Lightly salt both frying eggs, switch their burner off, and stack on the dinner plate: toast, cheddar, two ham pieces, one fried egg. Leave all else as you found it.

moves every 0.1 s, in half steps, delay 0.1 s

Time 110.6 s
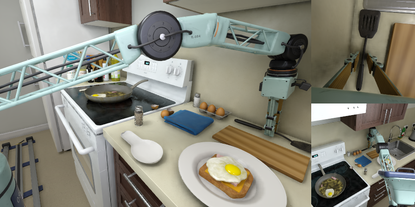C521 R628582392517599502425514436032e498497364

R484464492
R473456486501500498500
R457456474
R443460466
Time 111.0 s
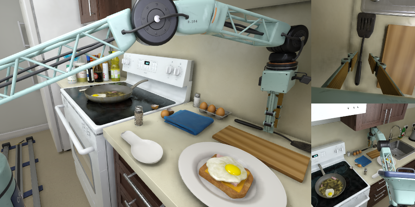C521 R623574390518598502425515436053e494488363

R432468457501500498500
R427474451503500499500
R428476452
R440484459501500503500
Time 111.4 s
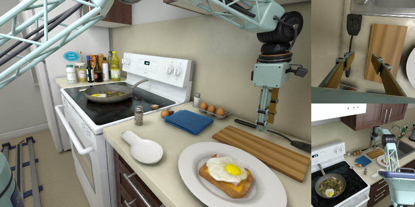C521 R609568380521598503425518436070e480461356

R455490473
R474492482
R489500491
R495500497499500502500
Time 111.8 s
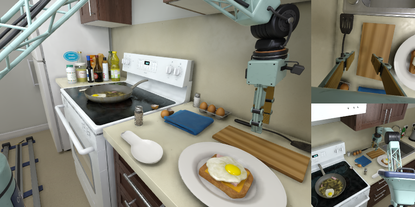C521 R600566374520598504425518436070e471450352

R500500500
hold
hold
hold
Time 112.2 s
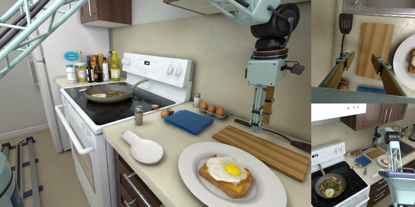C521 R600566374520598504425518436070e471449352

R484502511500498500460
R464504525499498502460
R438504545499496502460
R415510561498494503500
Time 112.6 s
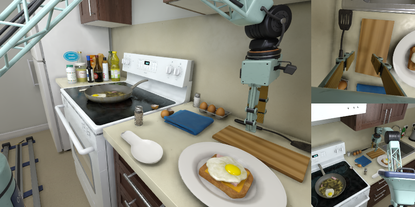C521 R595566378520598504426517435070e469447353

R399508570500492504500
R395504574499492506500
R394502576499490509460
R395500577499490509468
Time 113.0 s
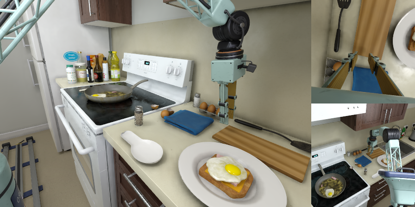C521 R573568393519598504430516430037e456436360

R398500576499490509500
R397500578499490509500
R396500580499490509500
R396498580499488509500
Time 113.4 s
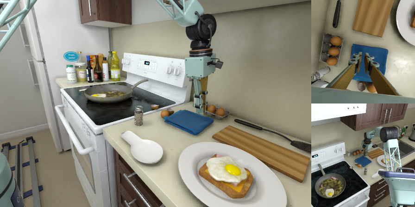C521 R550568410516599503435513425012e443428367

R397498578499488509500
R397498578499490509500
R397500578499490509500
R399500579499488509500
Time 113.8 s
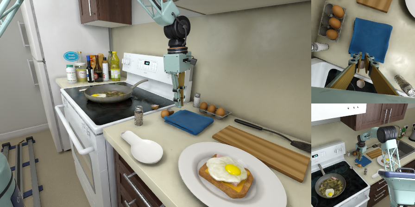C521 R527568427513599503441510420012e430422374

R399498579499488509500
R398494581499488509500
R399490582499488509500
R400490585499488509500
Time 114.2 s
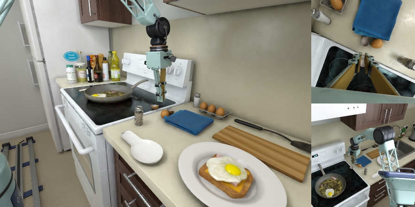C521 R504567444510600502448507415012e419418381

R402488586499490509500
R404486587499488509500
R405484585499488509500
R404486587499488509500
